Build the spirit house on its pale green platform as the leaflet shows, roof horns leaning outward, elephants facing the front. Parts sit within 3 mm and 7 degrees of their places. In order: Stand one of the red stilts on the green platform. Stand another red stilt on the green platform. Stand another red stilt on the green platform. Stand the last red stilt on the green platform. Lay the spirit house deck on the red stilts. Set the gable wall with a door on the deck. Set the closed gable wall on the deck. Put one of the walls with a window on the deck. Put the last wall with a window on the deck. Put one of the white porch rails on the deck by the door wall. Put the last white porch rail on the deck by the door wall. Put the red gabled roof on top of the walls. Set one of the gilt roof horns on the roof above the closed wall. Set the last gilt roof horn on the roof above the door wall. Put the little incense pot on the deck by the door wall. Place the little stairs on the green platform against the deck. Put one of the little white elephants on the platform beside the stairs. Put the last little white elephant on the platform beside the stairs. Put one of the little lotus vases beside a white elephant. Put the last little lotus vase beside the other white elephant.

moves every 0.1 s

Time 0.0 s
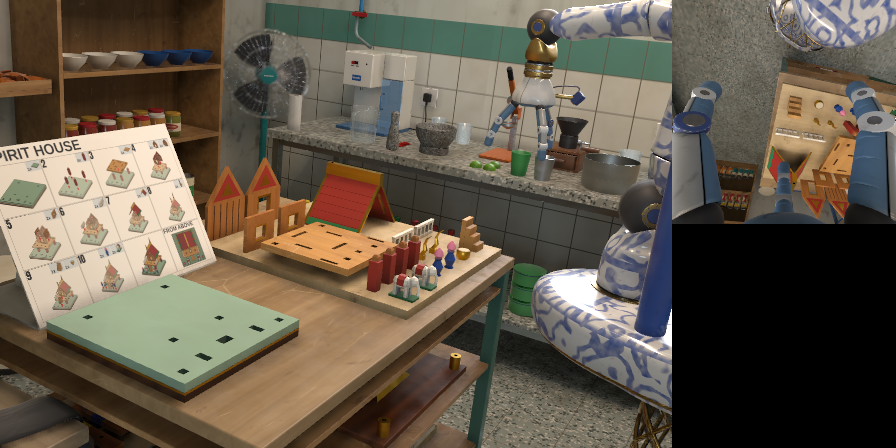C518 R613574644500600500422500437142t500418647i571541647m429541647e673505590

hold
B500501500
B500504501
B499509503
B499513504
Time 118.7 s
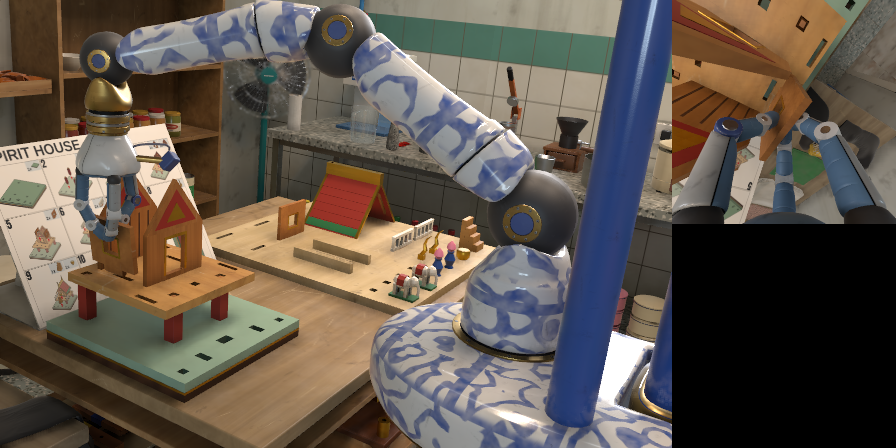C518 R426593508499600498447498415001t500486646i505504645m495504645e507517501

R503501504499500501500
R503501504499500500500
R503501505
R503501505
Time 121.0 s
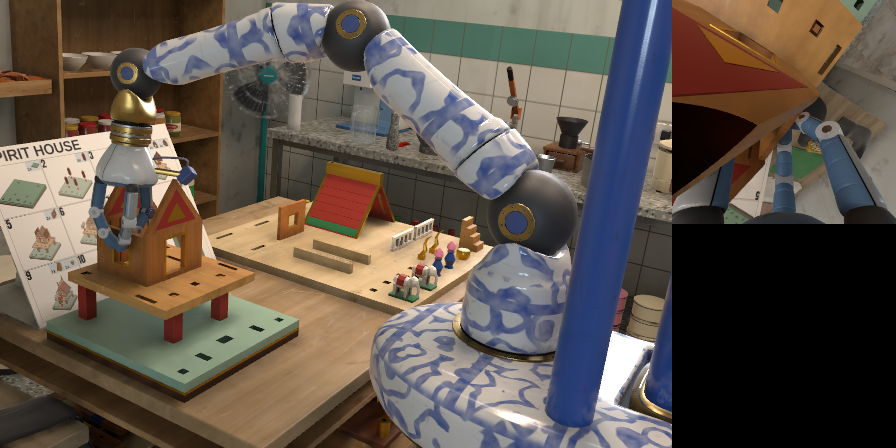C518 R429598513493599489448487416006t500483646i507505646m493505646e511515508

Rt500499499i501501499m498501499
Rt500491500i511506500m490505500
Rt500489501i513506501m488506501
Rt500492501
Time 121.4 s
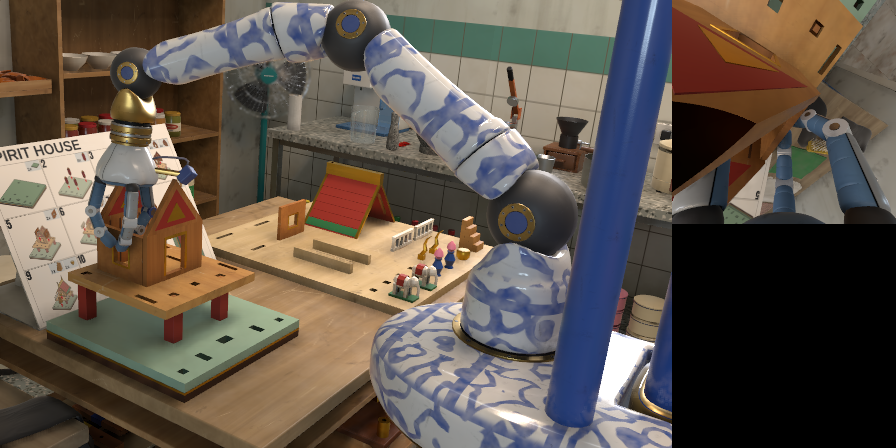C518 R429598513493599489448487416022t500476646i514509646m486509646e512515508

Rt500499501m494503501
Rt500503500
Ri501501500m498501500
hold
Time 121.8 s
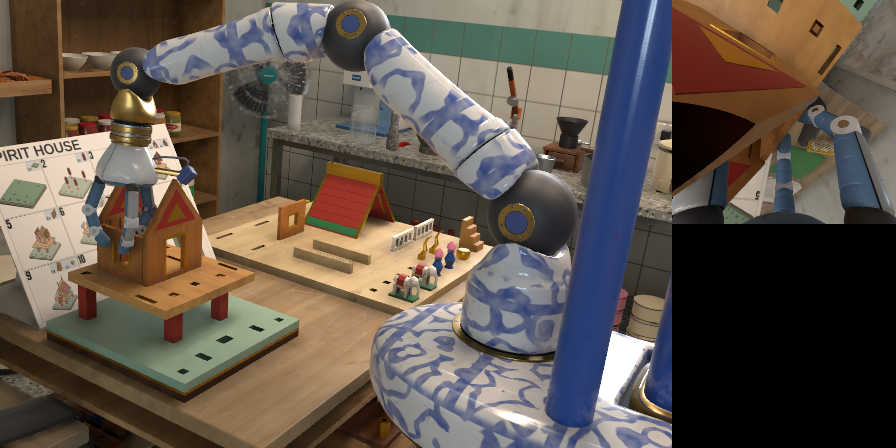C518 R429598513493599489448487416031t500475647i520512647m480512647e512515508

hold
hold
hold
hold
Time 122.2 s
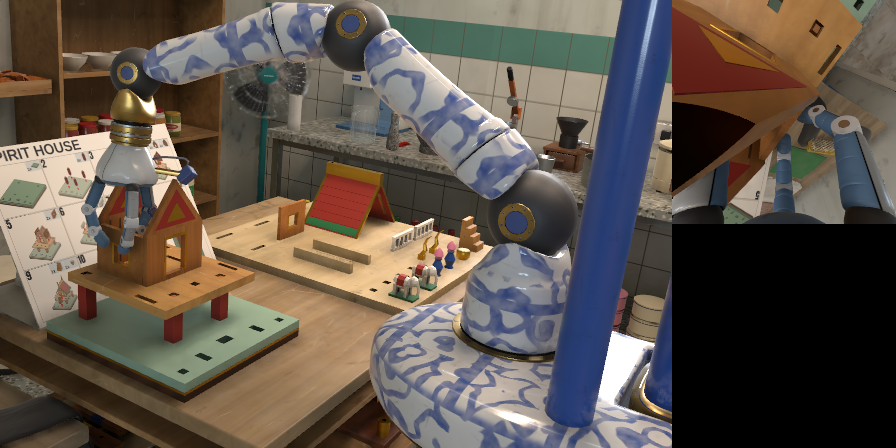C518 R429598513493599489448487416032t500476647i520512647m479512647e512515508

hold
hold
hold
hold
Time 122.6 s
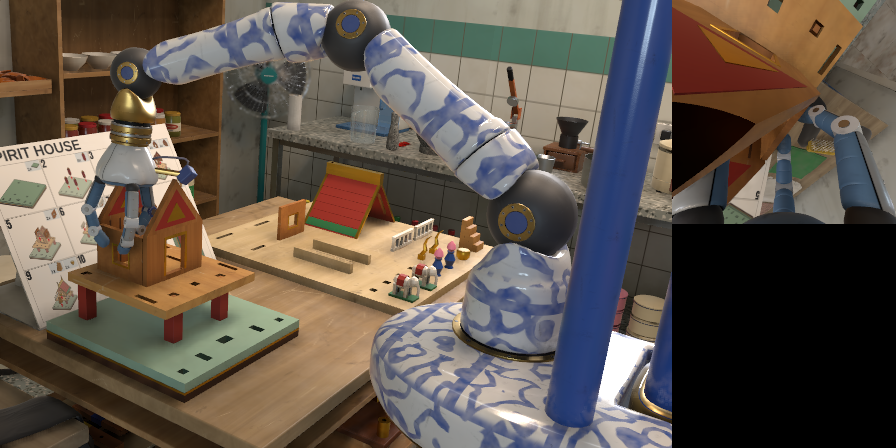C518 R429598513493599489448487416032t500476647i520512647m479512647e512515508

hold
hold
hold
hold
